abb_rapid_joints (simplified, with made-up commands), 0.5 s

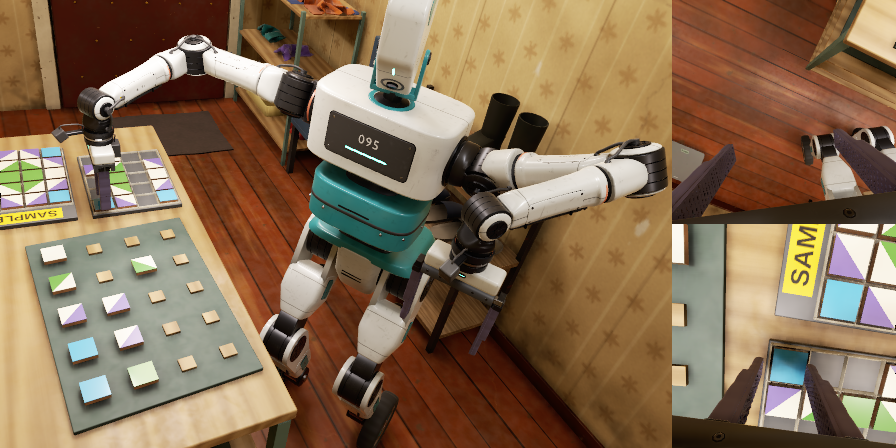R joints 110 95 -120 92 -92 80 31, 337 -585 45, 0 0 -100, -56 -83 0, 54. L joints -23 127 29 118 -60 76 -139, 374 303 216, 0 0 -100, 0 -100 0, 128. Torso joints 323. Base. Camera 1168 379 971, -74 -30 -60, -49 86 17
T_ROB_R: MoveAbsJ [110.4,95.4,-119.9,92.1,-92.3,80.3,31.5], v10, fine, tool0;
T_ROB_R: g_MoveTo 53.9;
T_ROB_L: MoveAbsJ [-23.2,126.7,29.4,118.4,-59.6,75.8,-138.7], v10, fine, tool0;
T_ROB_L: g_MoveTo 128.0;
Set_torso [323.0];
Set_base [0.0,0.0,0.0];

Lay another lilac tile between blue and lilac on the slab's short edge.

T_ROB_R: MoveAbsJ [108.2,82.3,-117.3,94.4,-88.0,80.6,44.4], v300, fine, tool0;
T_ROB_R: g_MoveTo 59.9;
